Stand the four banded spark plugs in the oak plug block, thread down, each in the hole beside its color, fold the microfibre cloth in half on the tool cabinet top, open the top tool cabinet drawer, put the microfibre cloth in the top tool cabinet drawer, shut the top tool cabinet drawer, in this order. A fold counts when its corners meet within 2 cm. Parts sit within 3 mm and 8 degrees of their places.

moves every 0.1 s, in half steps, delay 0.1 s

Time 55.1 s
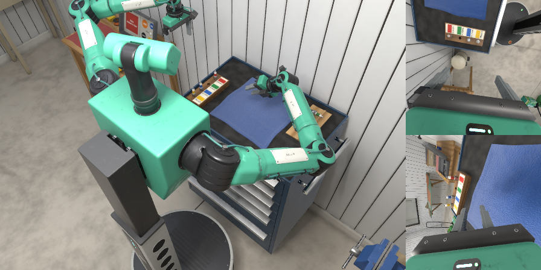C552 R539779531437564544568573491031e583747413 L462725557500600500432500427110e370686557

R590506468453548515500
R591506469453550515500
R588508469455552514500
R590508470456552513500
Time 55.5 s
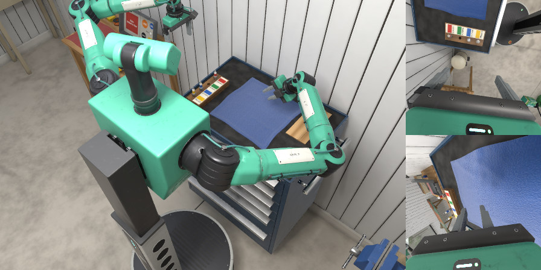C552 R558781525444572541548568445031e588741408 L462725557500600500432500427110e370686557

R591508469456554513500
R590506468459556513500
R590508468460556512500
R590510468462556510500
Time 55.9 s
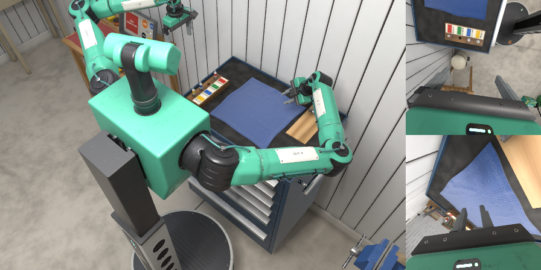C552 R577783519452579538513549414031e591735405 L462725557500600500432500427110e370686557

R591510469462558510500
R591510469464560509500
R588510469465560508500
R585508471469558507500
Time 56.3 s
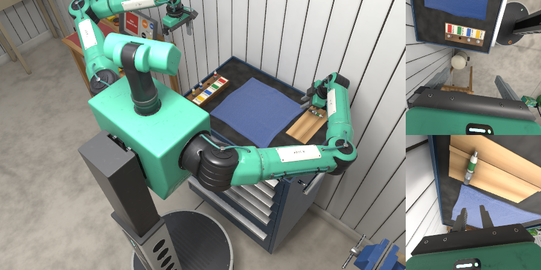C552 R596785513460585533471523407031e593730404 L462725557500600500432500427110e370686557

R577508473474552506500
R558506479480540504500
R539504484486528501500
R521502491491516502500
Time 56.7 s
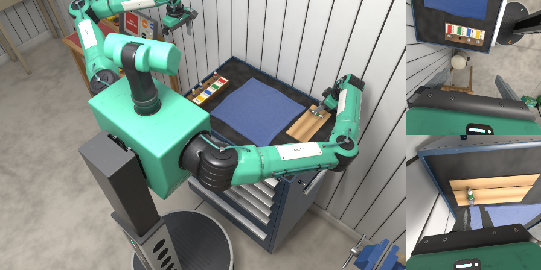C552 R613787508468590530437503422031e593727406 L463725557500600500432500427110e370686557

hold
hold
hold
hold
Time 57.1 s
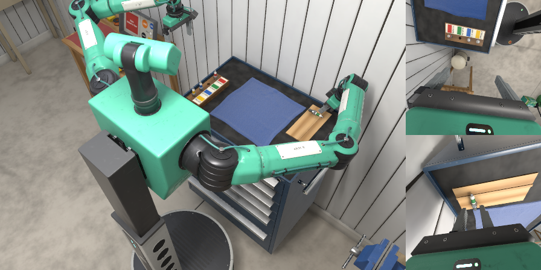C552 R615788507469591529432500427031e593727406 L462725557500600500432500427110e370686557

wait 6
R499500498
hold
hold
R497498497
hold
R494506499
R493516504
